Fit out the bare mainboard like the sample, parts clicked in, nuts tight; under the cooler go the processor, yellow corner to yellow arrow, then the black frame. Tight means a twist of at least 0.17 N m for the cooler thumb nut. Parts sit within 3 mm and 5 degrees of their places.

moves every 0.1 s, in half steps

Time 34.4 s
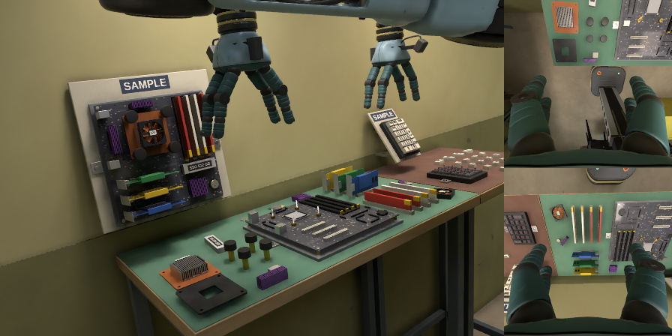C512 R582521493500600500417500444112t519434631i519566631m481566631r481434631e656476474 L497515410500600500583500556112t519566631i519434631m481434631r481566631e485472335

R501498498 L501498498
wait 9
L503500499
L503504507504504501500
L502512518511508502500
L499520535519516503500
L497528551527522506500
L497534570537532510500
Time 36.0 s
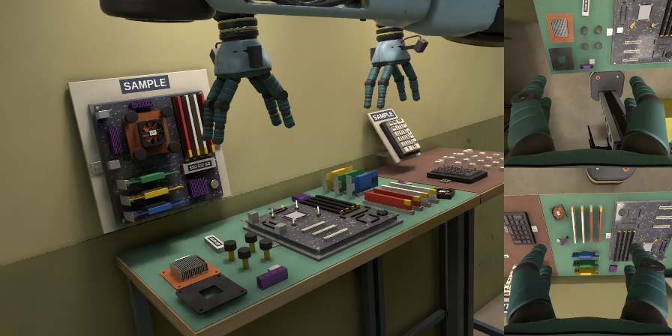C512 R582521493500600500417500444112t519434631i519566631m481566631r481434631e656476474 L497518415499600508586497550112t519566631i519434631m481434631r481566631e485474336

L499538585544540513500
L503540598554550516500
L508536608562560522500
L516530614569570529500e498526496
L526520613577580539500e499526494
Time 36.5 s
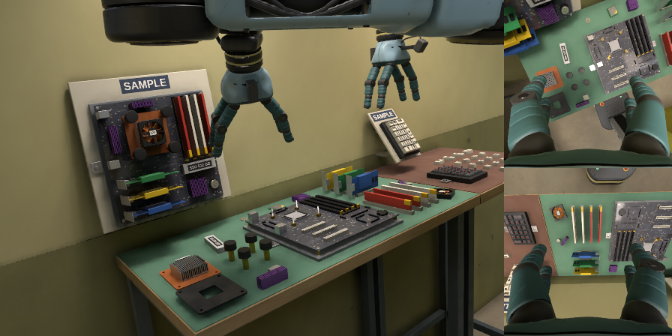C512 R582521493500600500417500444112t519434631i519566631m481566631r481434631e656476474 L497525435497591542599496517112t519566631i519434631m481434631r481566631e484478337

R504500498 L539512605583592552500
L550504584588606570500
L560500554590618593500
L574496518593626614500
L593480482602626632500
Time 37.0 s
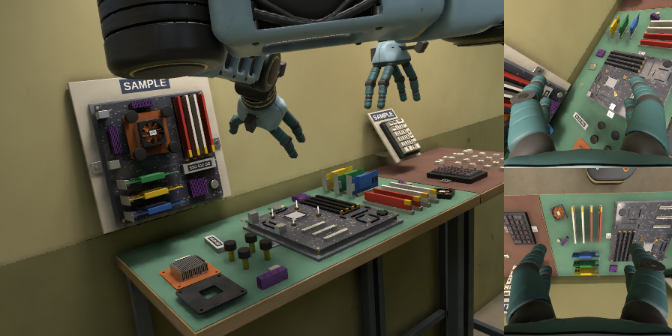C512 R582521493500600500417500444112t519434631i519566631m481566631r481434631e656476474 L507526452509554583577549460112t519566631i519434631m481434631r481566631e484485332

L610442453619622643500
L621386426634616646500
L622346403638608639500
L617342381630604634500
L607378360612600631500
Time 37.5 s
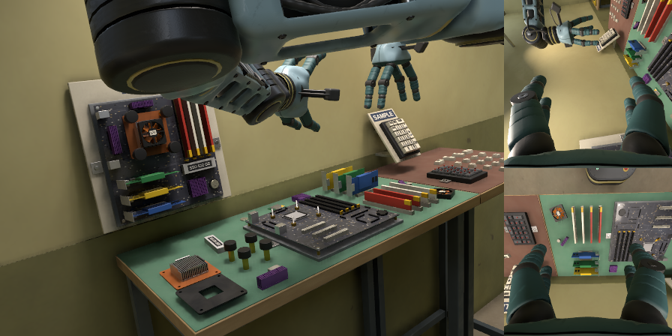C512 R582521493500600500417500444112t519434631i519566631m481566631r481434631e656476474 L528504439552504586476597510112t519566631i519434631m481434631r481566631e487485318

L589438348591596634500
L557500344567590638500
L518552349543582641500
L477584360522574641500
L440600369501562637500e524492461
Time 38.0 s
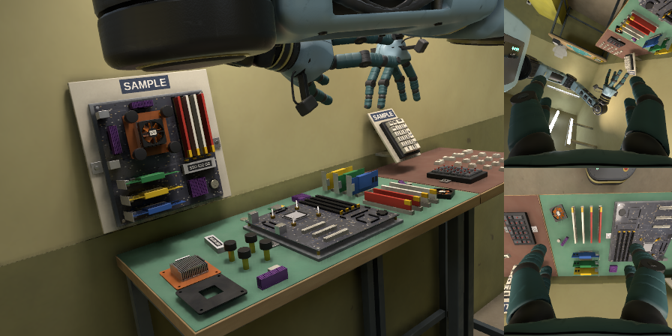C512 R582521493500600500417500444112t519434631i519566631m481566631r481434631e656476474 L539503409579536550440531573112t519566631i519434631m481434631r481566631e493484305

Re496494499 L411602377481550627500e521490468
L392592381464536616500
L381574386454522606500
L380550395452510595500
L390528406455500583500
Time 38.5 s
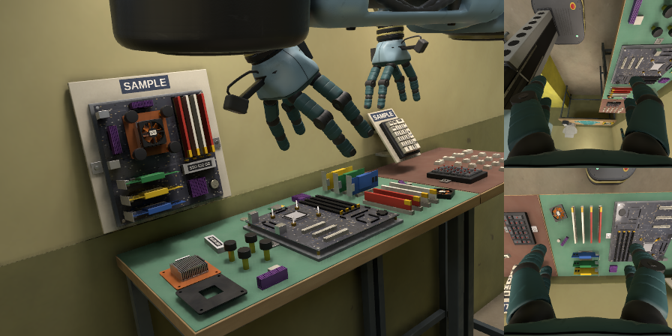C512 R582521493500600500417500444112t519434631i519566631m481566631r481434631e656476474 L519521386538590520448503586112t519566631i519434631m481434631r481566631e497483299

L404510420461494570500
L422500437468492556500
L444494454477494542500
L467494471485496526500
hold
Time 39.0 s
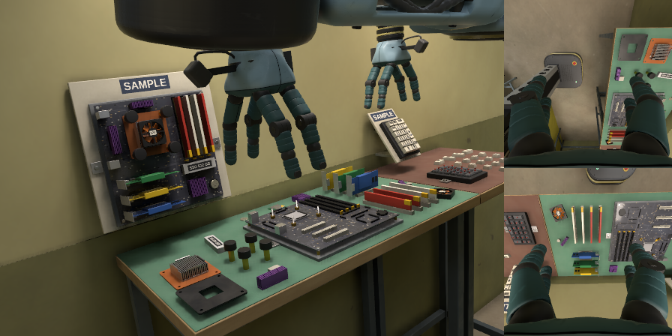C512 R582521493500600500417500444112t519434631i519566631m481566631r481434631e656476474 L503523374503600502445500583112t519566631i519434631m481434631r481566631e499482298

hold
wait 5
L504498498
hold
hold
hold
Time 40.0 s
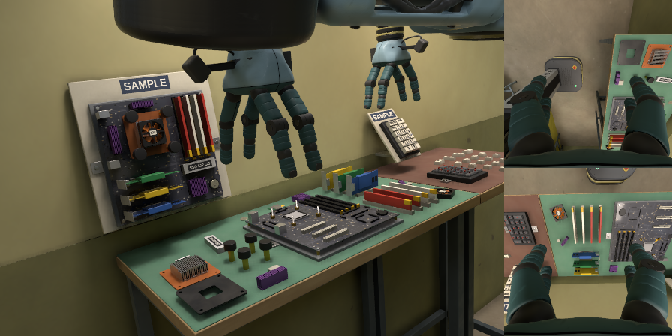C512 R582521493500600500417500444112t519434631i519566631m481566631r481434631e656476474 L502522373500600500444500583112t519566631i519434631m481434631r481566631e498482298

R511500495500492500500 Lt500497500i500504500m500504500r500496500
R522500488500484500500 Lt500495500i500505500m500505500r500495500
R543500478500468500500 Lt500495500i500505500m500505500r500495500
R563500470500454500500 Lt500495500i500505500m500505500r500495500
R590500459500434500500 Lt500495501i500507502m500507502r500493502
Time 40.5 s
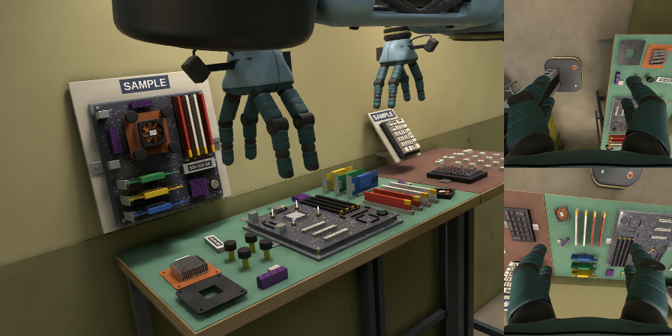C512 R587521491500600500425500433112t519434631i519566631m481566631r481434631e661476473 L502522373500600500444500583105t519560631i519440631m481440631r481560631e498482298

R610502450500418500500 Lt500482503i500527503m500527503r500473503
R625504441500406500500 Lt500493501i500510502m500510502r500490502
R633504437498398499500 Lt500485501i500524501m500524501r500476501
R637502434498396499500 Lt500510498i500487497m500487497r500513497
R638502433498394499500 Li500485497m500485497r500515497
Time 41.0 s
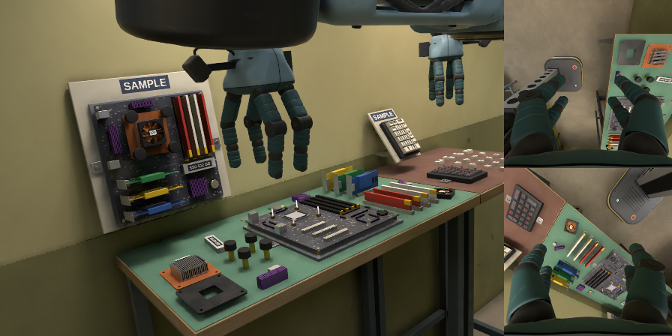C512 R610522480499600501478501403112t519434631i519566631m481566631r481434631e685479465 L502522373500600500444500583070t519546633i519460634m481460634r481540634e498482298

R637504434499396497500 Lt500512498
R630504437499400497500
R616504445499412497500
R596502453499426497500e576516411
R571502465499446497500e552516429
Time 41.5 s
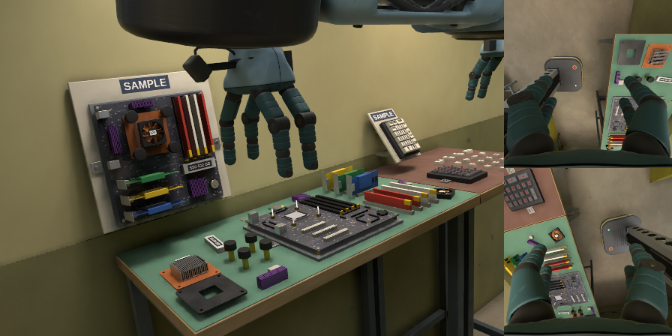C512 R634522468499600501541501409112t519434631i519566631m481566631r481434631e706482446 L502522373500600500444500583100t519558631i519442631m481442631r481558631e498482298

R548500474498462499500 Le502500501
R527500484498478499500
hold
hold
hold
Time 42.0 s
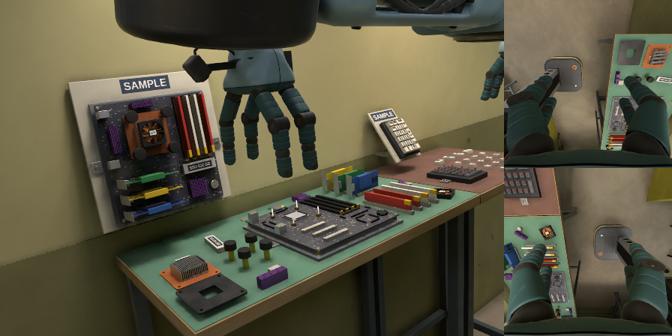C512 R640522465500600500556500417112t519434631i519566631m481566631r481434631e711483439 L502522373500600500444500583100t519558631i519442631m481442631r481558631e498482298

hold
hold
hold
R504498498
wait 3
B501500500
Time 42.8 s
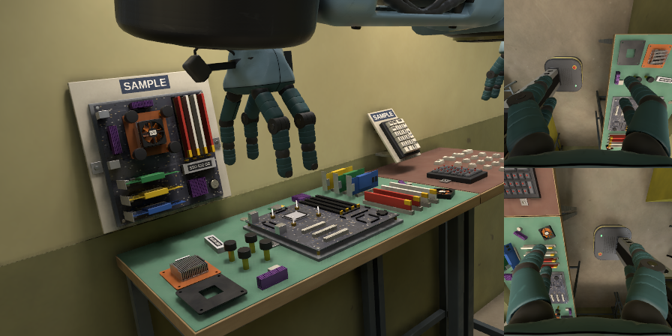C512 R641522465500600500556500417112t519434631i519566631m481566631r481434631e711483439 L502522373500600500444500583100t519558631i519442631m481442631r481558631e498482298

B507501500
B518503500
B532505501
B543506501
B551507501
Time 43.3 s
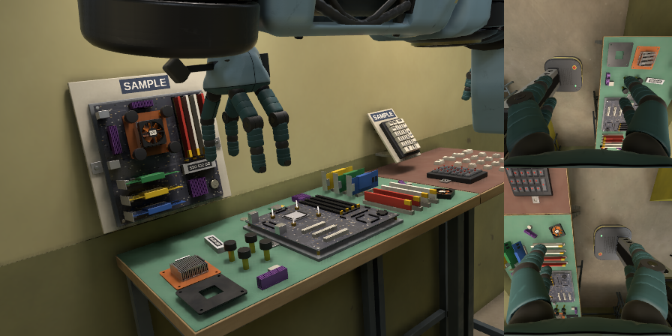C512 R631522475500600501556501417112t519434631i519566631m481566631r481434631e703483448 L493522382500600500444500583100t519558631i519442631m481442631r481558631e491482306

B555507501
B556508502
B552507502
B544506501
B534505500
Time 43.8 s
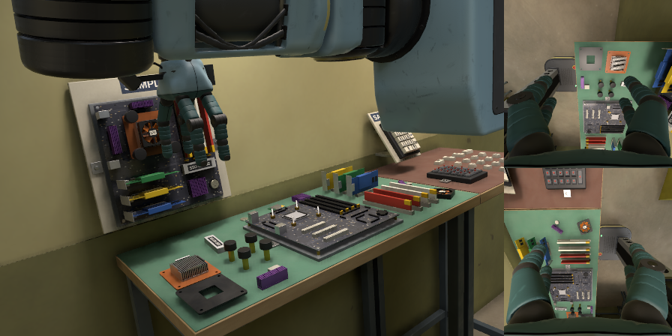C512 R612522496500600500557500418112t519434631i519566631m481566631r481434631e685483468 L475523403500600500444500583100t519558631i519442631m481442631r481558631e473482326

B521503500
hold
hold
hold
hold
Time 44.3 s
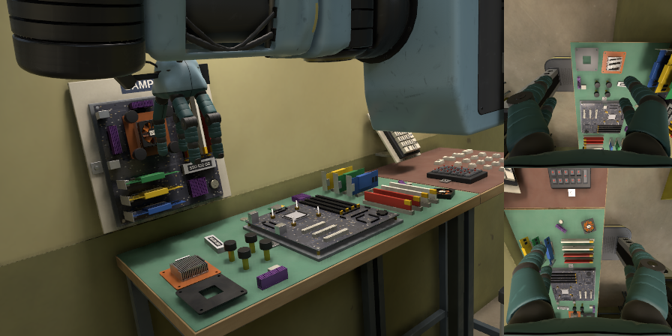C512 R612522497500600501556501417112t519434631i519566631m481566631r481434631e681483472 L474522404500600500444500583100t519558631i519442631m481442631r481558631e470482329

hold
hold
hold
hold
hold
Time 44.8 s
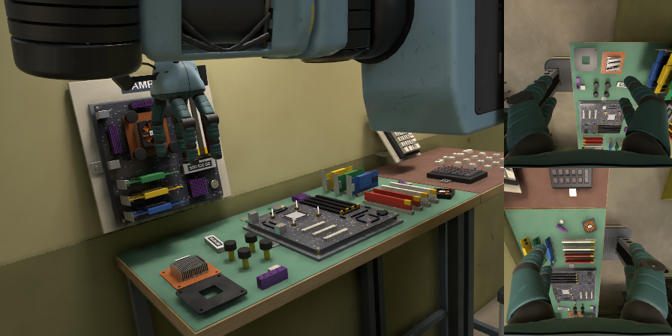C512 R611522498500600500557500418112t519434631i519566631m481566631r481434631e681483472 L473522404500600500444500583100t519558631i519442631m481442631r481558631e469482330

R502502497 L502500497
R500512500e499512502 L500512500e499512502
R500528500e499528502 L500528500e499528502
R500548500e500544500 L500548500e500544500
R501562498e501552498 L501562498e501552498
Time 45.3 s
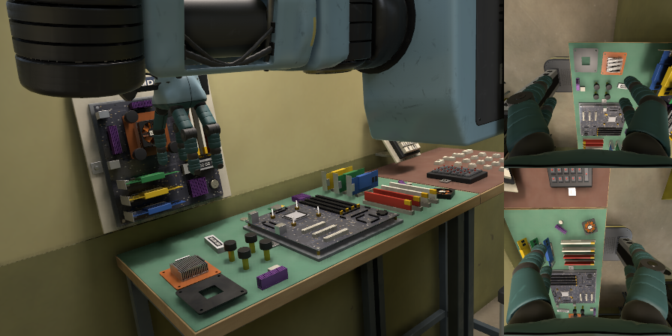C512 R611527498500600500557500417112t519434631i519566631m481566631r481434631e681486472 L473527405500600500444500583100t519558631i519442631m481442631r481558631e469485330

R502562497e501554498 L501562498e501554498
R502558497e501554498 L502558497e501554498
R501552498e500554500 L501552498e500554500
R501552498e500554500 L501552498e500554500
R501546498e499554502 L501548498e499554502
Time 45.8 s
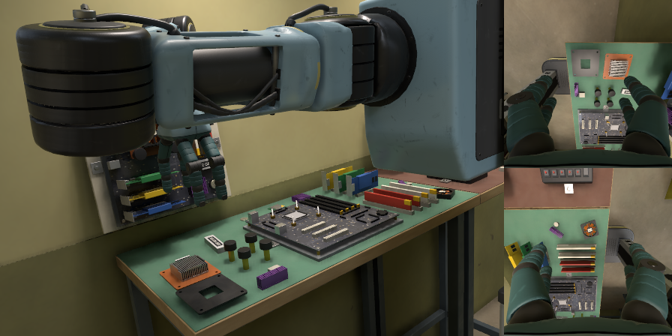C512 R611539498500600500557500418112t519434631i519566631m481566631r481434631e681497472 L473539405500600500444500583100t519558631i519442631m481442631r481558631e470496329

R501534498e498546503 L501534498e499548502
hold
hold
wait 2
E500499
E502491
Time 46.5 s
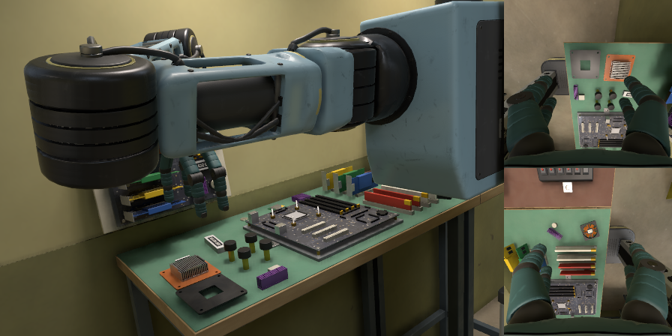C512 R611542498500600500556500417112t519434631i519566631m481566631r481434631e681502472 L473542405500600500444500583100t519558631i519442631m481442631r481558631e469502330

E504482
E504481
hold
hold
hold
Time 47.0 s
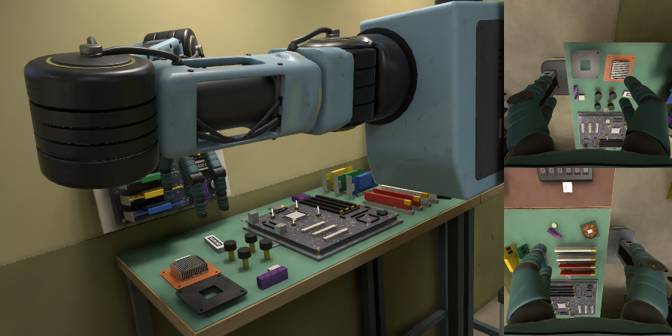C512 R611542498500600500557500417112t519434631i519566631m481566631r481434631e681502472 L473542405500600500444500583100t519558631i519442631m481442631r481558631e469502330

hold
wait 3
R491500499500504500500
R478502500500508500500
R452506499500518500500
R425508499501526498500
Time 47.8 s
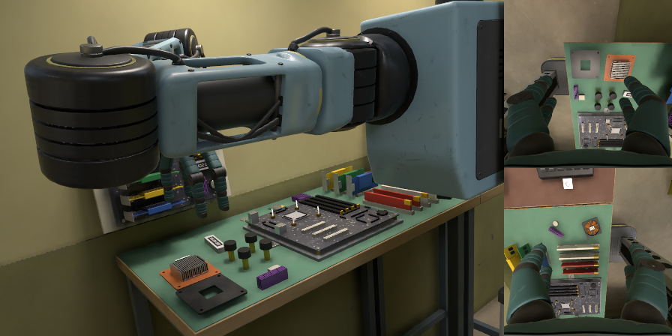C512 R607543498500600500552500414112t519434631i519566631m481566631r481434631e679502475 L473542405500600500444500583100t519558631i519442631m481442631r481558631e469502330

R395512500503538499500
R371516501503546499500
R356522500503552499500
R349524497503554499500
R347528496504556501500
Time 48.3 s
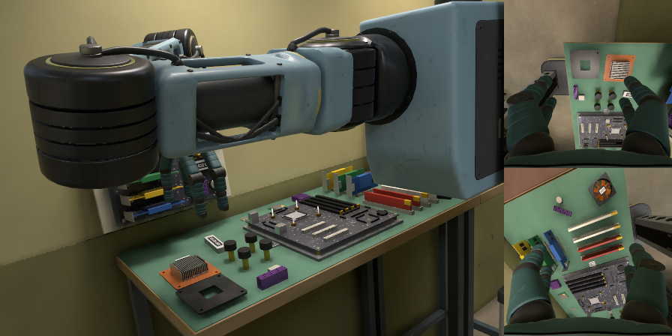C512 R581546499503600501522500403112t519434631i519566631m481566631r481434631e658501496 L473542405500600500444500583100t519558631i519442631m481442631r481558631e469502330

R347530496504556501500e344498567
R349534497504556501500
R347538499506554502500
R349542500506554502500
R350546499505554503500
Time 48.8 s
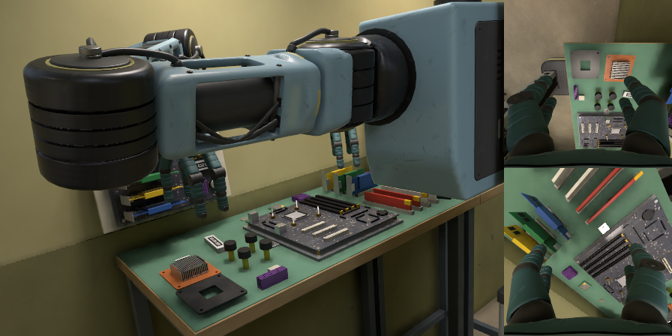C512 R551554499505600503485503401112t519434631i519566631m481566631r481434631e627501507 L473542405500600500444500583100t519558631i519442631m481442631r481558631e469502330

R352548500505554503500
R355552499505554503500
R356556500506552502500
R358558501508552503500
R361560501508550503500
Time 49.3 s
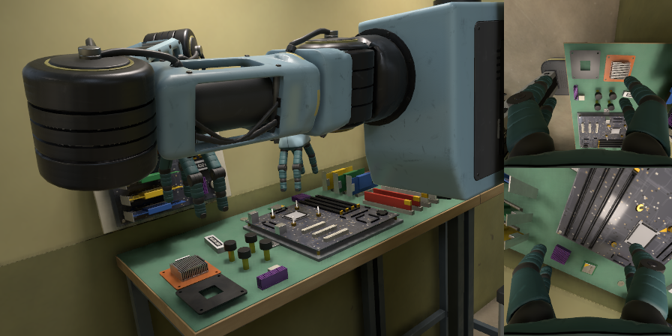C512 R521564499506600504451506413112t519434631i519566631m481566631r481434631e598506503 L473542404500600500444500583100t519558631i519442631m481442631r481558631e469502330

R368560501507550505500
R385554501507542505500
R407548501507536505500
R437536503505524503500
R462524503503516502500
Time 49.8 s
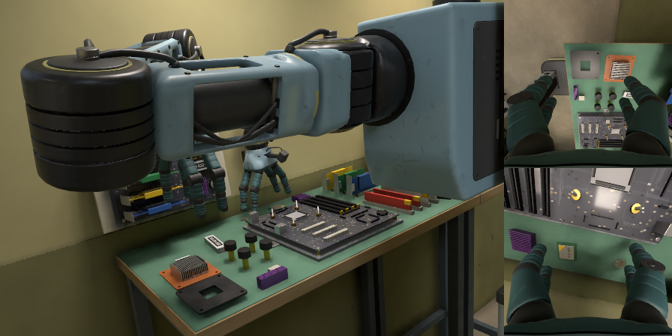C512 R501574499507600505430508429112t519434631i519566631m481566631r481434631e574511488 L472542404500600500444500583100t519558631i519442631m481442631r481558631e469502330

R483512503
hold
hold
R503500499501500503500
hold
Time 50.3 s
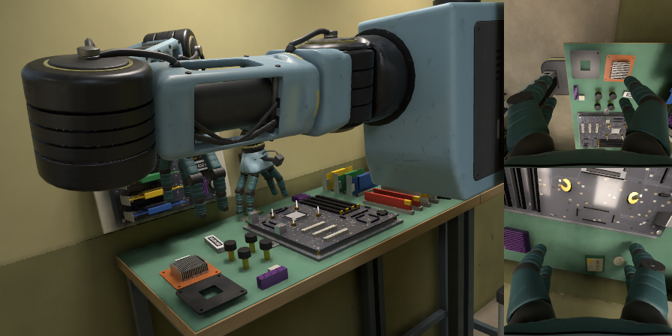C512 R499576500506600505429508430112t519434631i519566631m481566631r481434631e572511485 L473542404500600500444500583100t519558631i519442631m481442631r481558631e469502330

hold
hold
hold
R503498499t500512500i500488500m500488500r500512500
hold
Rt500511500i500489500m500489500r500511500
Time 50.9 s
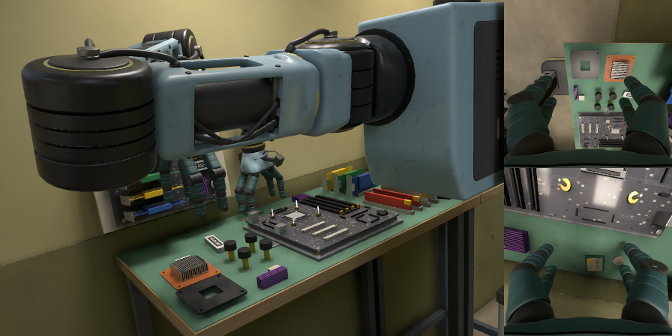C512 R499576500506600505429508430095t519445631i519556632m481556632r481444632e572512486 L473542404500600500444500583100t519558631i519442631m481442631r481558631e469502330

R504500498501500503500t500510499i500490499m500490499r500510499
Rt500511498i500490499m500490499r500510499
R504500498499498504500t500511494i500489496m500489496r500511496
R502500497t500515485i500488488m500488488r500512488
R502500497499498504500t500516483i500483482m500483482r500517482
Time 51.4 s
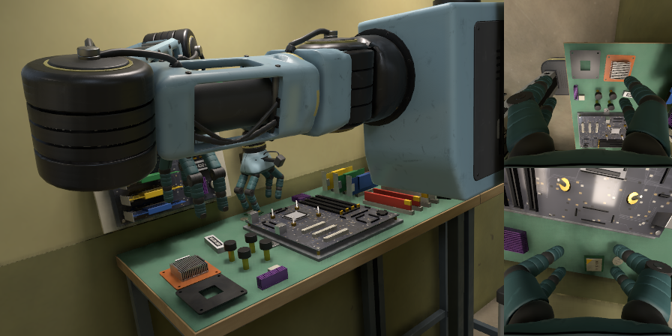C512 R499576499504600505429506430060t519464622i519540625m481540625r481460625e573512487 L473542404500600500444500583100t519558631i519442631m481442631r481558631e469502330

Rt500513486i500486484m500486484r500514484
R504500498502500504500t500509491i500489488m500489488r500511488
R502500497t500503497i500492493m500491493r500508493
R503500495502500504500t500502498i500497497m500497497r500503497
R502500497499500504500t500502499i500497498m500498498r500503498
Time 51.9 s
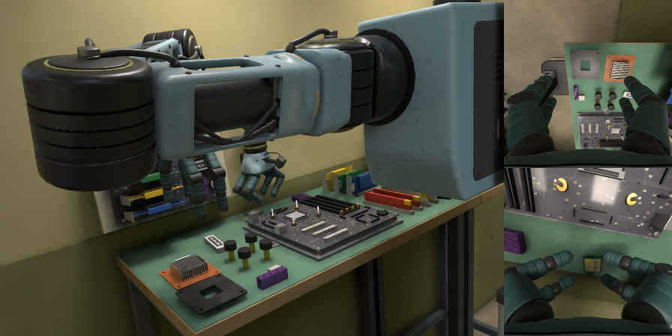C512 R499576499501600506429505430034t519475610i519525610m481525610r481475610e574512488 L473542404500600500444500583100t519558631i519442631m481442631r481558631e469502330

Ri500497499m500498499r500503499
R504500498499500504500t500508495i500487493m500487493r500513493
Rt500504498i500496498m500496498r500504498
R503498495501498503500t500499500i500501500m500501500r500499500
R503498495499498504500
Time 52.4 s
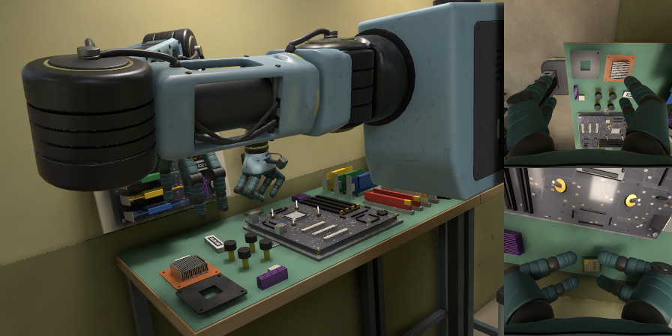C512 R499576498499600506429504429025t519479608i519520608m481520608r481480608e576512489 L473542404500600500444500583100t519558631i519442631m481442631r481558631e469502330

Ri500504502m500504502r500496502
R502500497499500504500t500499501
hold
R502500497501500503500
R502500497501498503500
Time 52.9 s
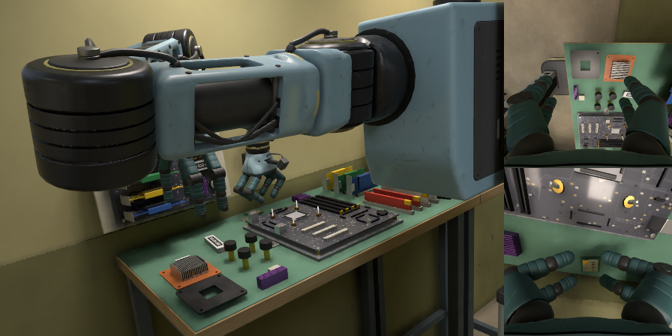C512 R499576498497600506430502429030t519477609i519523609m481523609r481477609e577512490 L473542404500600500444500583100t519558631i519442631m481442631r481558631e469502330

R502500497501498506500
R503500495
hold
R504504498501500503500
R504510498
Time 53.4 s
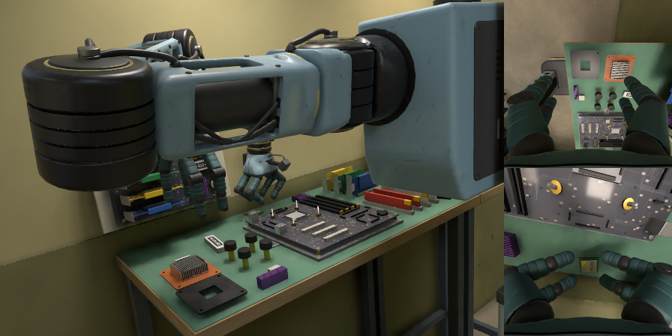C512 R499577497494600506430501428030t519477609i519523609m481523609r481477609e578513491 L473542404500600500444500583100t519558631i519442631m481442631r481558631e469502330

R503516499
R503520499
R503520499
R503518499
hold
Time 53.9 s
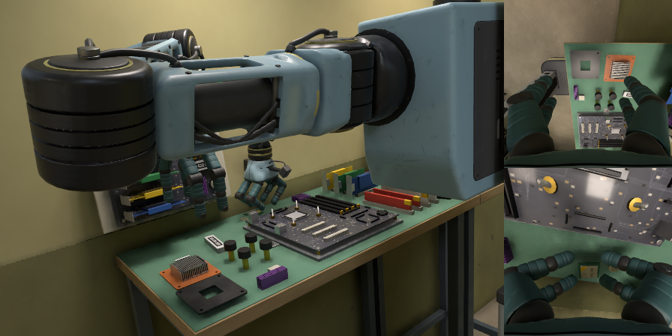C512 R499581497494600506430500428030t519477609i519523609m481523609r481477609e578514491 L473542404500600500444500583100t519558631i519442631m481442631r481558631e469502330

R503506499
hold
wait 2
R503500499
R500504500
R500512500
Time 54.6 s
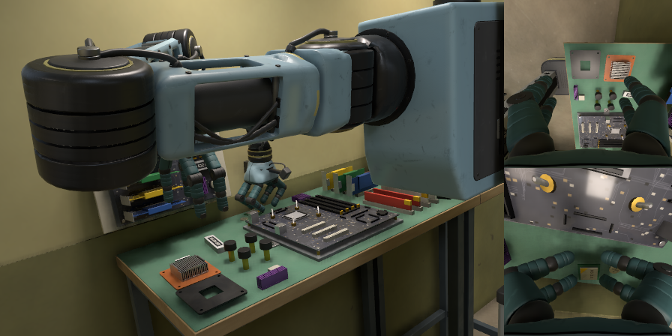C512 R499582497494600506430500428030t519477609i519523609m481523609r481477609e578515491 L473542404500600500444500583100t519558631i519442631m481442631r481558631e469502330

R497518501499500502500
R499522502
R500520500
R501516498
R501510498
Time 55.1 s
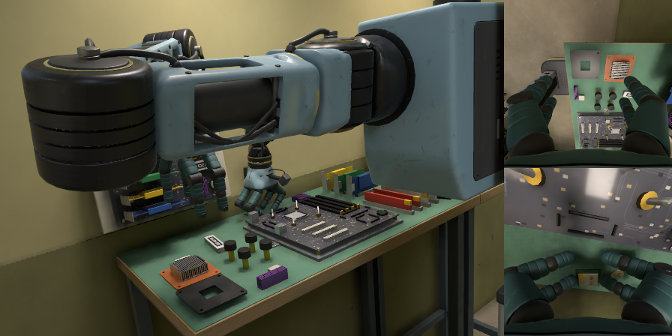C512 R498586498494600506430500428030t519477609i519523609m481523609r481477609e577517489 L473542404500600500444500583100t519558631i519442631m481442631r481558631e469502330

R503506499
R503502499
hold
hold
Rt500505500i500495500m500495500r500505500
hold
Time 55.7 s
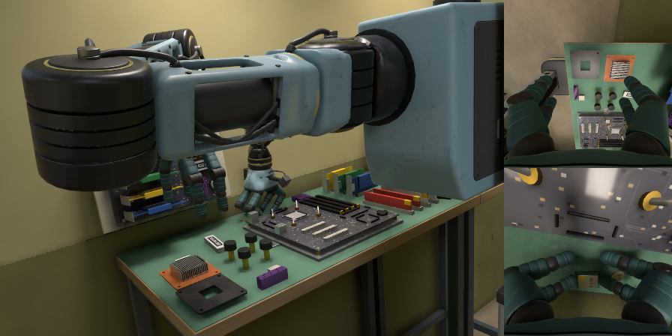C512 R498586498494600506430500428026t519479609i519521609m481521609r481479609e577517489 L473542404500600500444500583100t519558631i519442631m481442631r481558631e469502330

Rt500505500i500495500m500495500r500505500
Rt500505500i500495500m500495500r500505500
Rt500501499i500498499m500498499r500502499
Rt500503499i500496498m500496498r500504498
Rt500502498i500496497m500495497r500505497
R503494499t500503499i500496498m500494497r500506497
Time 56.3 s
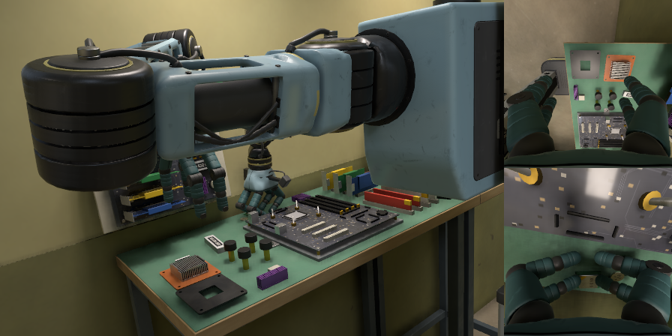C512 R498586498494600506430500428013t519485608i519514608m481517609r481483609e577517489 L473542404500600500444500583100t519558631i519442631m481442631r481558631e469502330

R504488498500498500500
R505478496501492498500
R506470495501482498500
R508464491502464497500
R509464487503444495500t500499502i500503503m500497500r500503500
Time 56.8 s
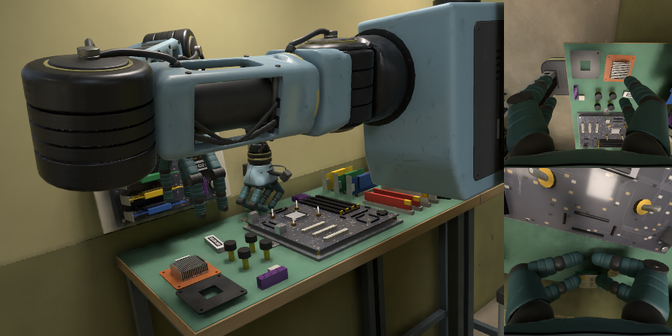C512 R498583497494600506436501423009t519487607i519512606m481517609r481483609e578515490 L473542404500600500444500583100t519558631i519442631m481442631r481558631e469502330

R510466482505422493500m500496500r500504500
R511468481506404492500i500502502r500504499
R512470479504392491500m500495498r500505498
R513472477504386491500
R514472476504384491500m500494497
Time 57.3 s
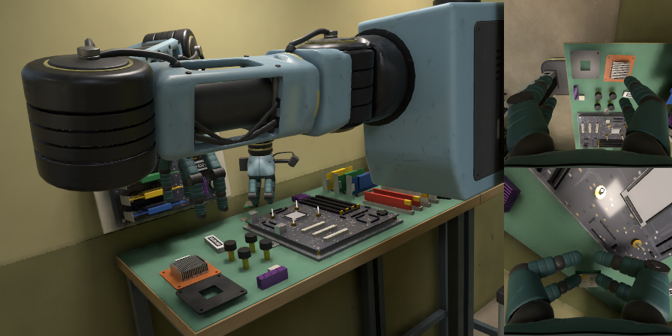C512 R500576493496600506494505400013t519486609i519514609m481517611r481483611e579512492 L473542404500600500444500583100t519558631i519442631m481442631r481558631e469502330

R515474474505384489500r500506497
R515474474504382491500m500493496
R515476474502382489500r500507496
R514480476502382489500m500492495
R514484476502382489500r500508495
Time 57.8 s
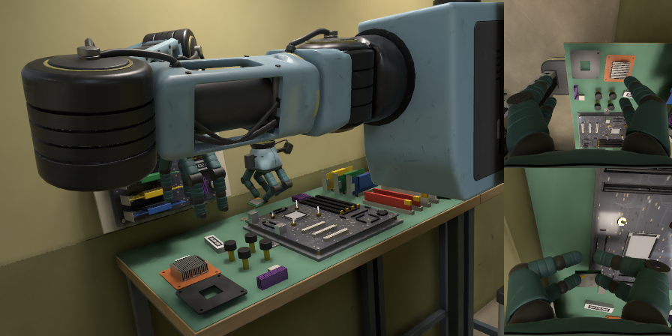C512 R503572488498600506568506427013t519486609i519514609m481517611r481483611e580508493 L473542404500600500444500583100t519558631i519442631m481442631r481558631e469502330

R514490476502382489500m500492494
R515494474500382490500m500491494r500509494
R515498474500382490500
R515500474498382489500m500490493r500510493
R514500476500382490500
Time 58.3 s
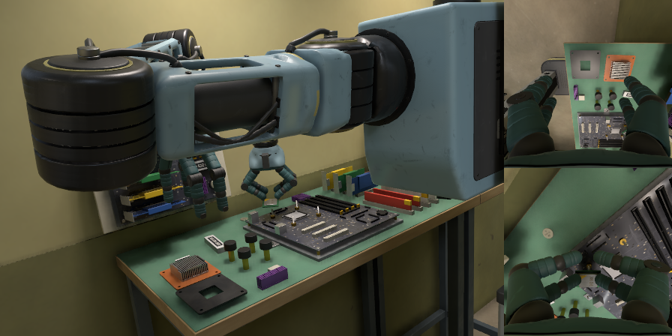C512 R505571483500600506600500498013t519486609i519514609m481517611r481483611e580507493 L473542404500600500444500583100t519558631i519442631m481442631r481558631e469502330

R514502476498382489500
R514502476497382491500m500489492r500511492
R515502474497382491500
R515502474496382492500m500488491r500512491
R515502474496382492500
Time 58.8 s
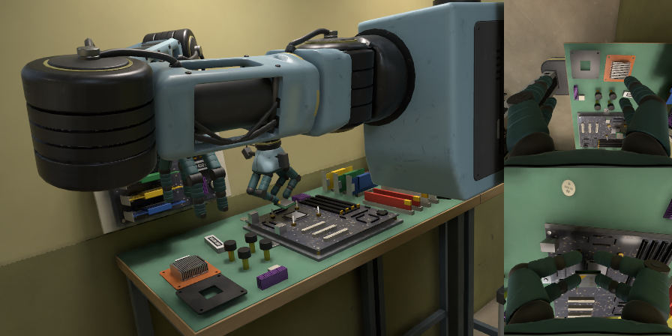C512 R507571479503600506570494571013t519486609i519514609m481517611r481483611e580507493 L473542404500600500444500583100t519558631i519442631m481442631r481558631e469502330

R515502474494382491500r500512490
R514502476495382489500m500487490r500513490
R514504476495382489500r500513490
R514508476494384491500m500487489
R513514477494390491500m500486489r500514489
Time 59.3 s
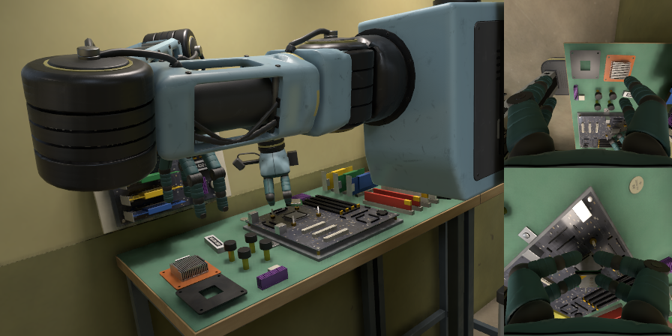C512 R510572474505600505497495600013t519486609i519514609m481517610r481483610e580506493 L472542404500600500444500583100t519558631i519442631m481442631r481558631e469502330

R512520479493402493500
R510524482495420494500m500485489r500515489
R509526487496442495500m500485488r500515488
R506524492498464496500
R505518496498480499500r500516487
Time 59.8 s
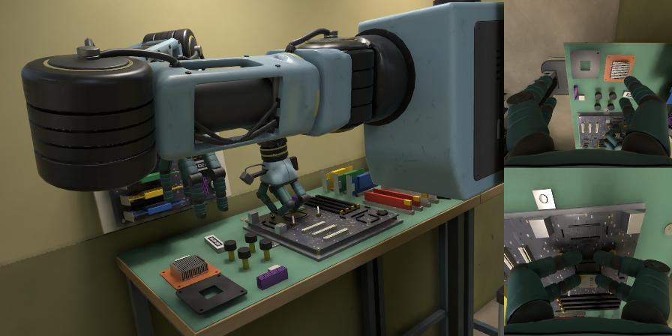C512 R511577471507600505447499585013t519486609i519514609m481517610r481483610e579508492 L473542404500600500444500583100t519558631i519442631m481442631r481558631e469502330

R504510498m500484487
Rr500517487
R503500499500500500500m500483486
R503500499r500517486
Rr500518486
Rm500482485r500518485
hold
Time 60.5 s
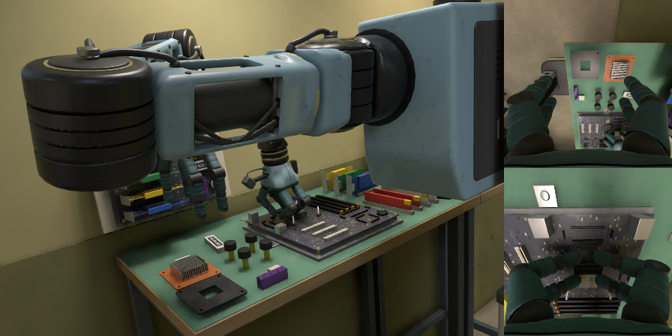C512 R511578470507600505443500582013t519486609i519514609m481517610r481483610e579509492 L473542404500600500444500583100t519558631i519442631m481442631r481558631e469502330

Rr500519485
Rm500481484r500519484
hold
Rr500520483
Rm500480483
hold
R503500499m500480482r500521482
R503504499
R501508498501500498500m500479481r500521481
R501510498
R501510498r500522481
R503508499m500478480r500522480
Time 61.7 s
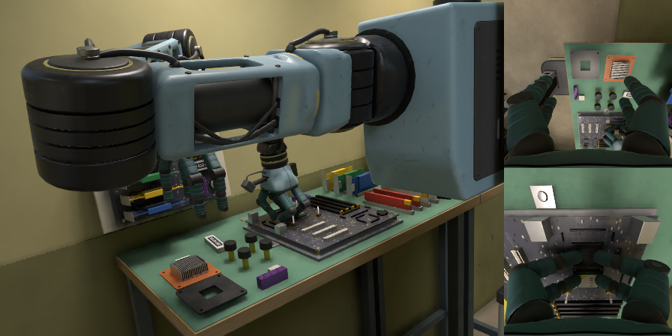C512 R511580470508600505443500582013t519486609i519514609m481517610r481483610e578510492 L472542404500600500444500583100t519558631i519442631m481442631r481558631e469502330

hold
Rr500523479
Rm500478479
Rm500477479
Rr500523478
Rt500494500i500506500m500482480r500519480
Rr500518480
Rm500483480r500517480
